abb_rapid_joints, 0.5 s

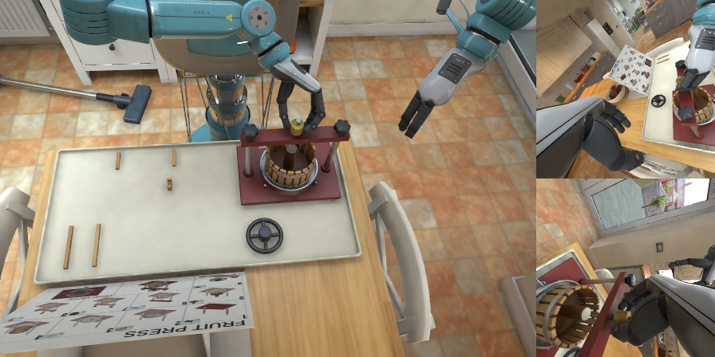R joints 102 2 -98 102 48 -58 24, 453 139 209, 58 -9 -81, 17 98 1, 25, tips 15 26 124, 22 66 125, 4 68 125. L joints 133 60 -121 83 125 -62 -29, 526 337 313, 0 0 -100, -71 70 0, 45, tips 15 -17 125, 22 -77 126, 4 -77 126. Torso joints 378. Base. Camera 932 -12 860, -47 10 -88, 10 99 6
T_ROB_R: MoveAbsJ [102.2,2.4,-97.9,102.0,47.8,-58.4,24.5], vmax, fine, tool0;
T_ROB_R: g_MoveTo 25.3;
T_ROB_R: Set_thumb [15.3,26.3,124.3];
T_ROB_R: Set_index [22.2,65.6,125.2];
T_ROB_R: Set_middle [3.6,67.6,125.1];
T_ROB_L: MoveAbsJ [132.9,59.6,-121.1,83.4,124.9,-62.1,-28.8], vmax, fine, tool0;
T_ROB_L: g_MoveTo 45.2;
T_ROB_L: Set_thumb [15.1,-17.0,124.7];
T_ROB_L: Set_index [21.6,-77.2,125.6];
T_ROB_L: Set_middle [4.1,-77.2,125.6];
Set_torso [377.6];
Set_base [0.0,0.0,0.0];

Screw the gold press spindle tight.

T_ROB_R: MoveAbsJ [107.1,3.4,-93.3,105.5,54.3,-63.8,25.9], vmax, fine, tool0;
T_ROB_R: g_MoveTo 44.4;
T_ROB_R: Set_thumb [15.3,16.5,124.3];
T_ROB_R: Set_index [21.2,75.6,125.2];
T_ROB_R: Set_middle [3.5,76.6,125.2];
T_ROB_L: MoveAbsJ [144.1,57.9,-130.8,105.1,96.5,-54.3,30.4], vmax, fine, tool0;
T_ROB_L: g_MoveTo 45.5;
T_ROB_L: Set_thumb [15.3,-16.7,124.7];
T_ROB_L: Set_index [21.5,-77.3,125.6];
T_ROB_L: Set_middle [4.2,-77.3,125.5];
